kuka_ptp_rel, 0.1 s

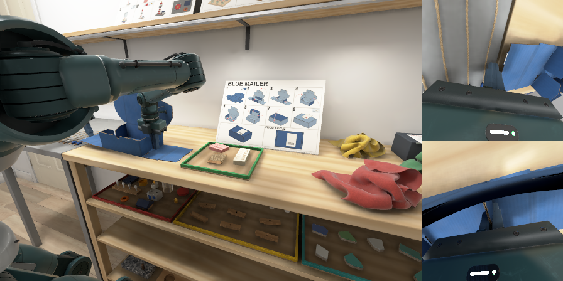R joints 92 18 -108 86 88 -66 70, 506 -38 16, 13 7 -99, -1 -100 -7, 2. L joints 82 62 -95 79 111 -73 10, 495 345 22, -1 -37 -93, -2 -93 37, 0. Torso joints 350. Base. Camera -132 -590 321, 86 39 -34, 40 -91 -3

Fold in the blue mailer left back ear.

R: GRIP(0.0)
L: PTP_REL {A1 -0.03, A2 -0.03, A3 -0.02, A4 0.04, A5 -0.03, A6 0.07, A7 0.06}
